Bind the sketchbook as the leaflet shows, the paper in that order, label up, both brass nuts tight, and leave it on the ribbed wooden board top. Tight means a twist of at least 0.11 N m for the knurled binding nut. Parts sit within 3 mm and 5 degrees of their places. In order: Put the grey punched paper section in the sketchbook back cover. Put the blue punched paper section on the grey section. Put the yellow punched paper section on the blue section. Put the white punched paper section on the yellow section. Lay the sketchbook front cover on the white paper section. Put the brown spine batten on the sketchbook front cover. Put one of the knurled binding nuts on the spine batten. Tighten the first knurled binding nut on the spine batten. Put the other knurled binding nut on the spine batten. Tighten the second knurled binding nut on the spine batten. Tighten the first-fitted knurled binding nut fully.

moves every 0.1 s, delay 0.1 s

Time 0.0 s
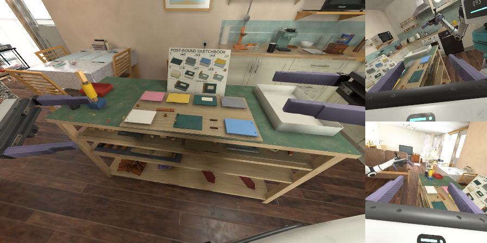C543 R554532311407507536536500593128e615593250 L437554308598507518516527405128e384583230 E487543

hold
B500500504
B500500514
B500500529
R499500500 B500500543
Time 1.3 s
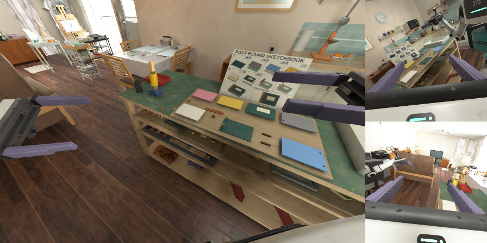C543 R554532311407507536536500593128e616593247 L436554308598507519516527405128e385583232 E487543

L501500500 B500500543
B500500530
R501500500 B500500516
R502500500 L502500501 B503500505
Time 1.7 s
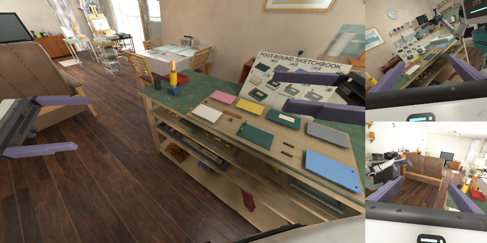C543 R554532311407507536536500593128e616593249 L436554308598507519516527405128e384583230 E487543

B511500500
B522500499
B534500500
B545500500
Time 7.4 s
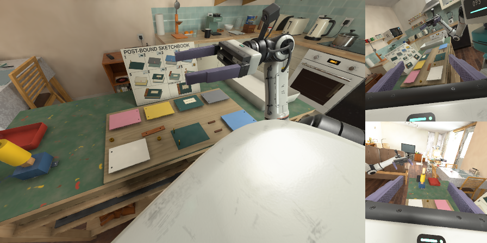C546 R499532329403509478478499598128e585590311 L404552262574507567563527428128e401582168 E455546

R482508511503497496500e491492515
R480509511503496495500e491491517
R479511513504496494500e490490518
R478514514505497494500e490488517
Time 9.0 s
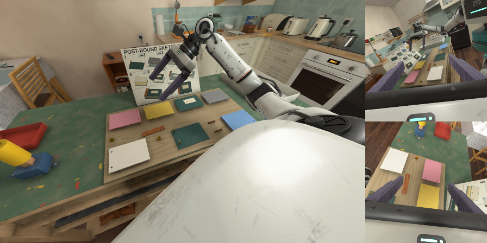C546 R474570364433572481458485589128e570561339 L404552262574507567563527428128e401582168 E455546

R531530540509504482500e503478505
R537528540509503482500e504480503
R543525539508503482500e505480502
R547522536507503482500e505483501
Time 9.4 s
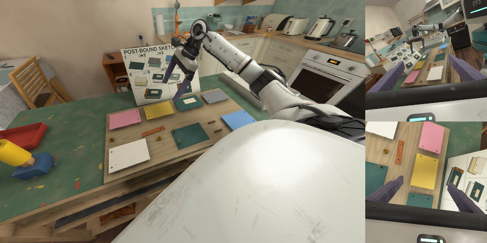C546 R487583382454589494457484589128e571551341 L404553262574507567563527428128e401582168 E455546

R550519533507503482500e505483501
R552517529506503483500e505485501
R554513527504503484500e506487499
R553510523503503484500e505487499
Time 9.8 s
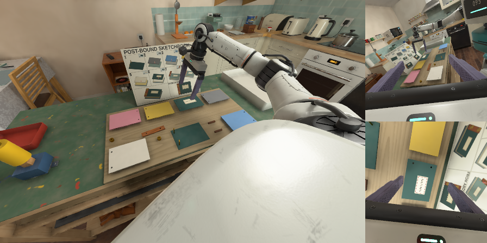C546 R509592396479598504457487589128e574544341 L404553262574507567563527428128e401582168 E455546

R552507520503504485500e505489499
R550505517503503487500e506492499
R547504514502503488500e506494498
R543502511501503489500e506493498
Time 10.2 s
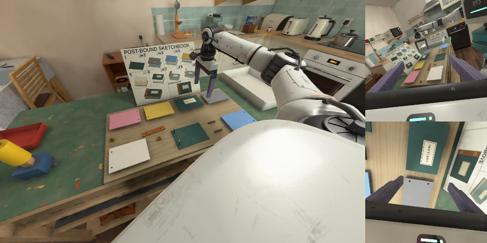C546 R532596406501600509459493591128e576539341 L404553262574507567563527428128e401582168 E455546

R538500508500503490500e504493499
R533499506500502492500e503496499
R528500504500502493500e504498499
R523500503500502494500e503498499
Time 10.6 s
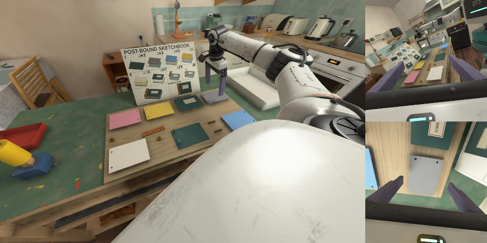C546 R549596410516598509462498592128e578537340 L404553262574507567563527428128e401582168 E455546

R516499502500501496500e502498499
R509500501e502498499 Le499499500
R503500500500500499500
hold
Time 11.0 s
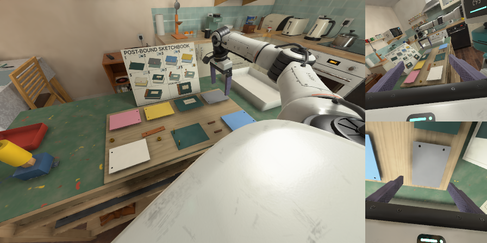C546 R557597411522597509463500593128e579536340 L404553262574507567563527428128e401582168 E455546

R499500500
hold
R500501500500500500495
R497507499
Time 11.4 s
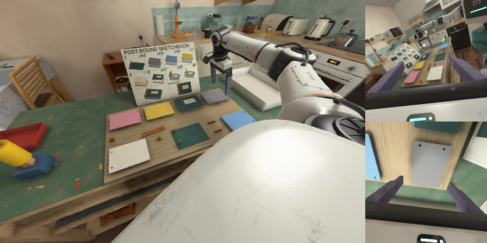C546 R557596411522597509463500593128e579536340 L404553262574507567563527428128e401582168 E455546

R493515499500500500489
R490522499500499500500
R489525498
R493522499
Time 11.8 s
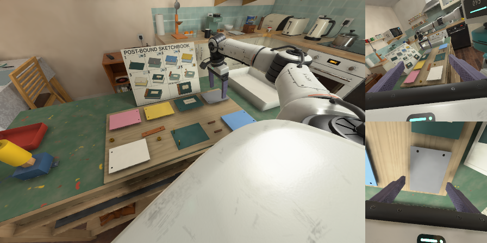C546 R554604410523597509463500593117e578538340 L404553262574507567563527428128e401582168 E455546

R497517499
R500510500
R500503500
hold
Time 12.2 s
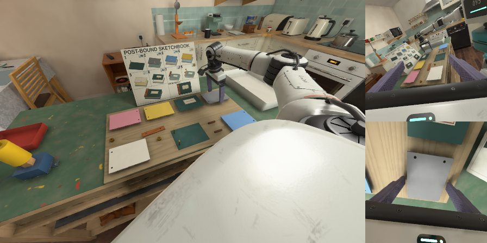C546 R552610410523597509463500593117e577540340 L404553262574507567563527428128e401582168 E455546

R500499500501500500460
R500500500501500500460
R500500500500500500460
R500500500499500500460
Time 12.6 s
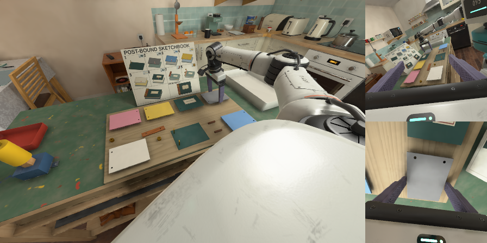C546 R552610410523597510462499593105e578540340 L404553262574507567563527428128e401582168 E455546

R500500500500500500490
R500500500500500500490
R500500500500500500490
R500500500
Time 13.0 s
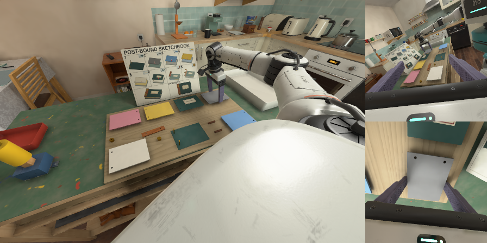C546 R552610410523597509463500593105e577540340 L404553262574507567563527428128e401582168 E455546

hold
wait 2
R500488500
R499477498
R494473488
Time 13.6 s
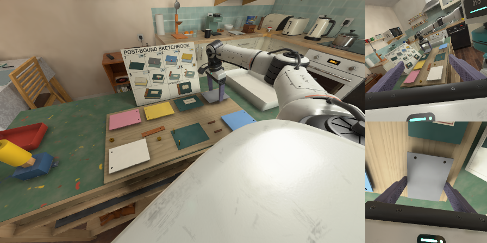C546 R552606410522597509462500593105e577539340 L404553262574507567563527428128e401582168 E455546

R488478477
R482488465
R478497457
R476501453
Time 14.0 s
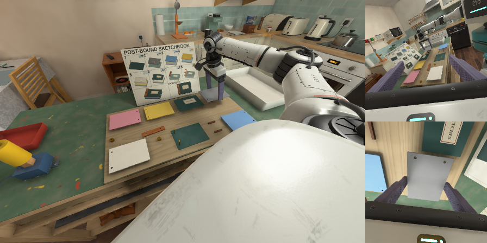C546 R546599398523597510462499593105e583537338 L404553262574507567563527428128e401582168 E455546

R475501451
R475502452
R475502452
R475502452
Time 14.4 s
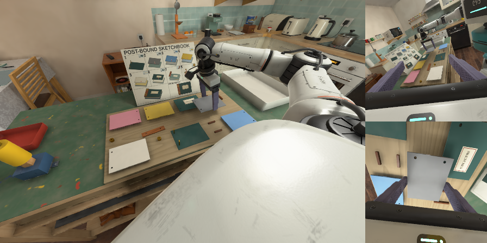C546 R535599377523597510462499593105e587538336 L404553262574507567563527428128e401582168 E455546

R475502452e495498504
R475502452
R475501452
R476502453
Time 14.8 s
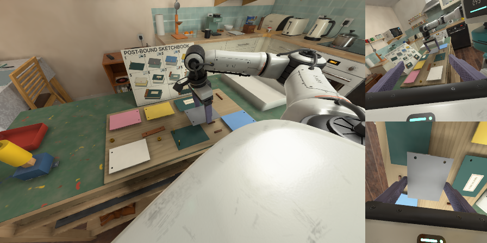C546 R525600356523597510462499593105e584538337 L404553262574507567563527428128e401582168 E455546

R477502457
R482501466
R488501476e487498506
R494501488
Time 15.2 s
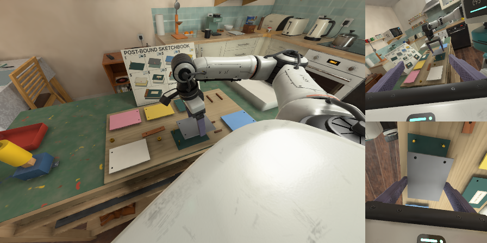C546 R516601339523597510462499593105e577539341 L404553262574507567563527428128e401582168 E455546

hold
hold
hold
R499500500500499500500
hold
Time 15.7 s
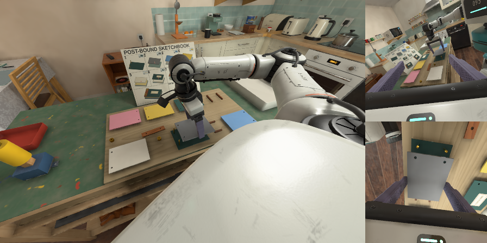C546 R516600338523597509462500593105e575538341 L404553262574507567563527428128e401581168 E455546

hold
hold
hold
R495500498
R491500496500501500500
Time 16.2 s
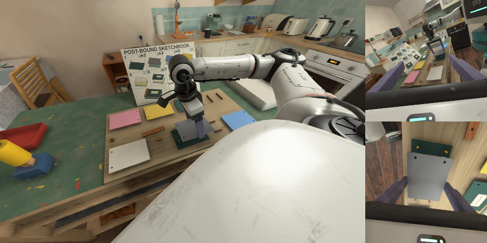C546 R515600337522597509462500592105e575538341 L404553262574507567563527428128e401581168 E455546

R490500496
R491500497500501501500
R495502498
R498503499
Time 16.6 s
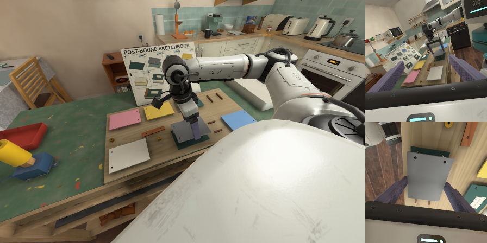C546 R511600336522597509463500593105e570538343 L404553262574507567563527428128e401581168 E455546

R500504500
R500505500
R500506500
R500505500
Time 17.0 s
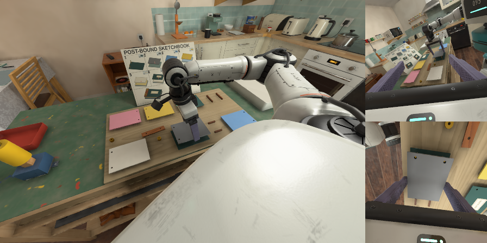C546 R511603336522597509463500593105e570539343 L404553262574507567563527428128e401581168 E455546

R500504500
R500504500
R500504500
R500503500
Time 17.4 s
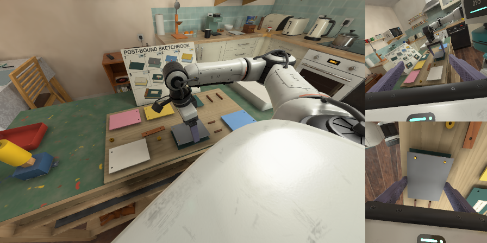C546 R511605336522597509463500593105e570539343 L404553262574507567563527428128e401581168 E455546

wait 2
R500500500
hold
R500501500
R500504500
R500507500500499500500
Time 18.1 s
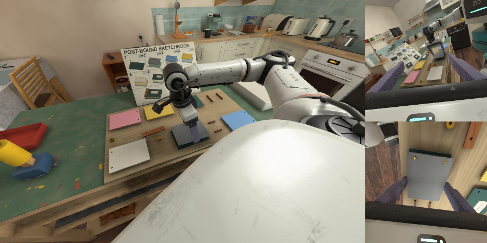C546 R511605336522597509463500593105e570540343 L404553262574507567563527428128e401581168 E455546

R500508500
R500508500
R500508500
R499507500500500500512
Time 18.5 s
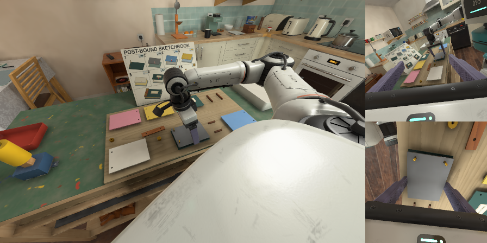C546 R511609336522597509462500593105e570541343 L404553262574507567563527428128e401581168 E455546

R499504500
hold
hold
hold
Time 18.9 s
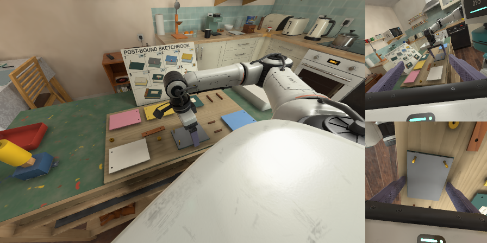C546 R511611336522597509462500593117e570542343 L404553262574507567563527428128e401581168 E455546

hold
R500489500
R501477500500501500500
R503471501500504501500
R505474501499508502500
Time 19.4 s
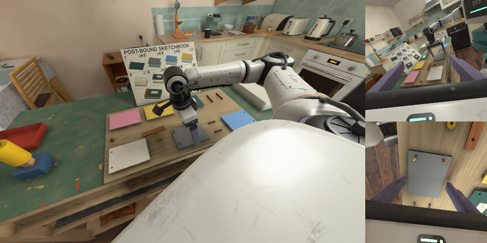C546 R511606336522597509463499593117e570540343 L404553262574507567563527428128e401581168 E455546

R511485502498516503500
R516496505498525505500
R520501506499531507500
R520502507500533508500
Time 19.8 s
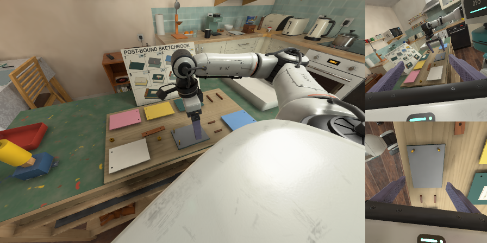C546 R515599337518598502486500599117e578538340 L404553262574507567563527428128e401582168 E455546

R521502507501533507500
R521501508502534507500
R521501508504534507500
R521501509504534507500
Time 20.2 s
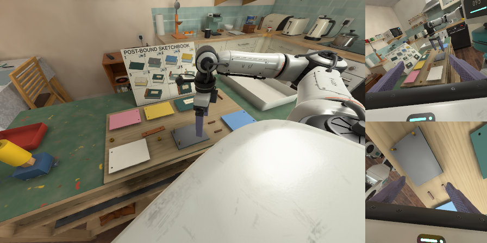C546 R525599340506600498537500593117e595537330 L404553262574507567563527428128e401582168 E455546

R522501510505534506500
R522501510506534505500e526500471 Le500501500
R522501510507533505500e523502472
R523501511507533504500
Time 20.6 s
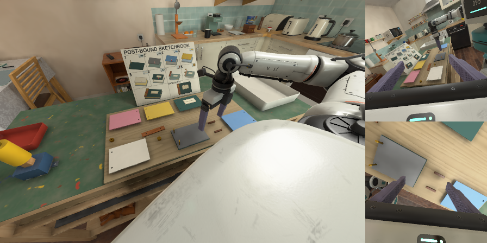C546 R534600345497600505579500561117e608535318 L404553262574507567563527428128e401581168 E455546

R524501511507534503500
R524501511507534502500
R525501510508533501500
R525500510508532499500e506501490
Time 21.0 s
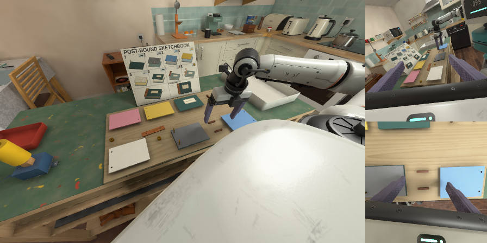C546 R544600350497598518599500514117e615534307 L404552262574507567563527428128e401581168 E455546

R525500510507532498500e504503495
R525500509507533498500
R525501508507532497500
R525500508507531496500
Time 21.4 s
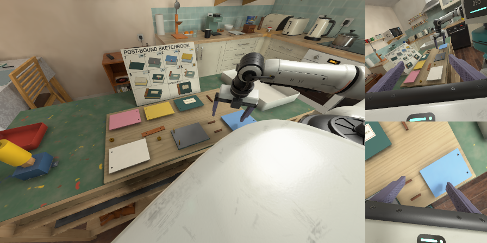C546 R556600354510596527594500465117e617535304 L404553262574507567563527428128e401581168 E455546

R525500508506531495500
R525500507505531495500
R524500506505530495500
R522500505504527494500
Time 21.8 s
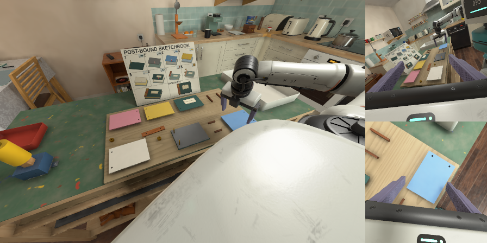C546 R567600357529592526567500426117e615534308 L404553262574507567563527428128e401582168 E455546

R516500503502520495500
R510500502501514497500
R506500501501507498500
R502500500
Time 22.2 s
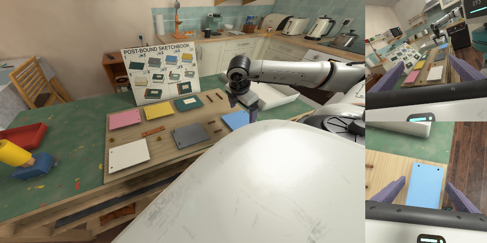C546 R574600359543589518539500408117e612534312 L404553262574507567563527428128e401582168 E455546

hold
R500500500500500500500
hold
R500504500
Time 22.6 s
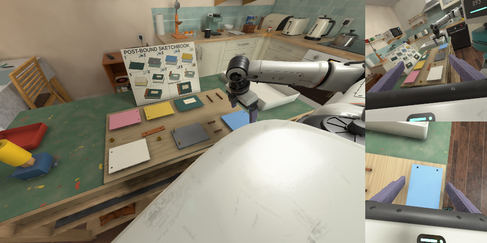C546 R575600359544588518538500407117e612534313 L404553262574507567563527428128e401581168 E455546

R499508499
R499509499
R500509500
R500510500
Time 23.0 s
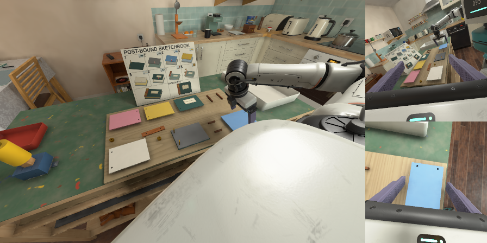C546 R574604359544588518538500407117e611534313 L404553262574507567563527428128e401581168 E455546

R500510500
R499509500e501505501
R499508500e499503501
R500505500e501501500
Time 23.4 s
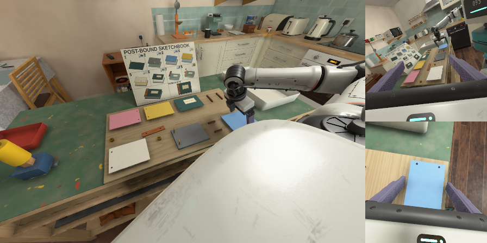C546 R574608359544588518538500407117e611535314 L404553262574507567563527428128e401581168 E455546

hold
hold
R499500500500500500460
R499500500500500500460
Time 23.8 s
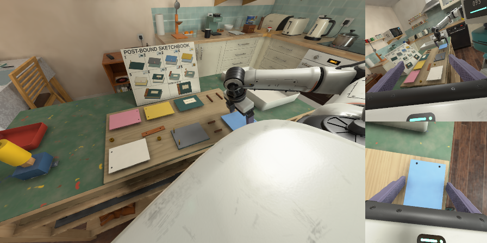C546 R574609358544588518538500407117e611535314 L404553262574507567563527428128e401581168 E455546

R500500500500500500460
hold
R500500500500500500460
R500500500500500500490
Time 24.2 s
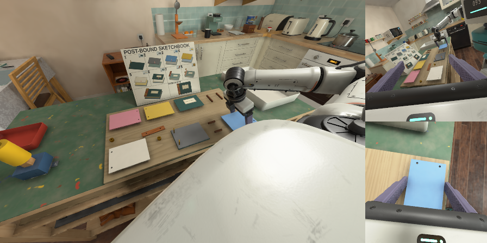C546 R574609358544588518538500407105e611535314 L404553262574507567563527428128e401581168 E455546

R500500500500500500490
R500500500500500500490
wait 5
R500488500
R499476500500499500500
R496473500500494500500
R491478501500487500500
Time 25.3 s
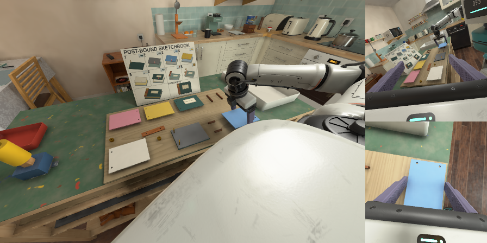C546 R574602359543588519540500408106e612535313 L404553262574507567563527428128e401581168 E455546

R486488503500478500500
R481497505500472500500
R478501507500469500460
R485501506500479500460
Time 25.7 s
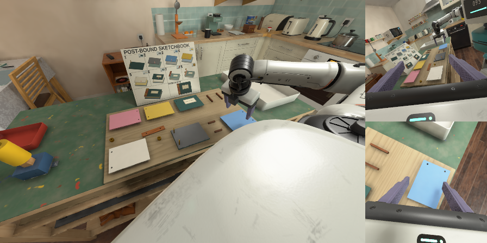C546 R567598360534588533569500428095e613534310 L404553262574507567563527428128e401581168 E455546

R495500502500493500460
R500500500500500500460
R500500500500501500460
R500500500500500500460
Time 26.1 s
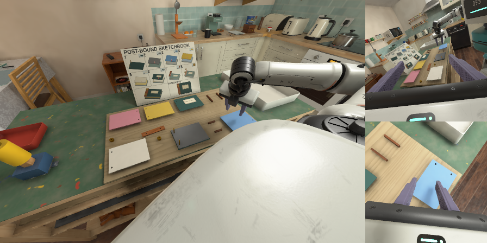C546 R564598361530588537578500437053e614534309 L404553262574507567563527428128e401581168 E455546

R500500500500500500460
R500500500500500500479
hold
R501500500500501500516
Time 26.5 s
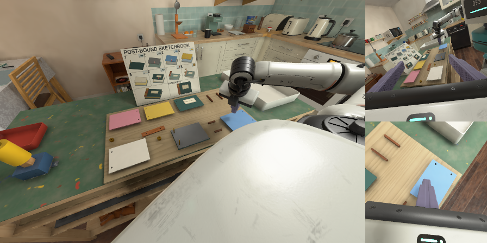C546 R564598361530588537578500437000e614534309 L404553262574507567563527428128e401581168 E455546

R503501499500504500500
R505502499500507500540
R508502498500511500535
R510503498500514500540
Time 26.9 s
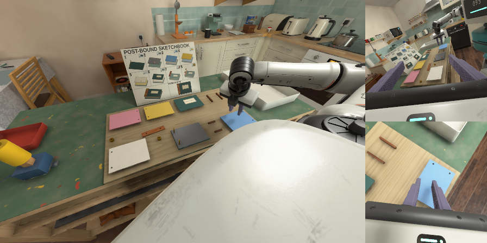C546 R566598361532588534573500431043e614534310 L404553262574507567563527428128e401581168 E455546

R511503497500515500532
R512504497500515500539
R511503497500515500500
R510503498500513500519
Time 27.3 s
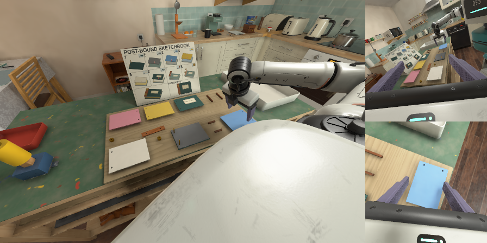C546 R571600360539588526555500416106e613534311 L404553262574507567563527428128e401581168 E455546

R507502498500510500500
R505501498500507500500
hold
hold
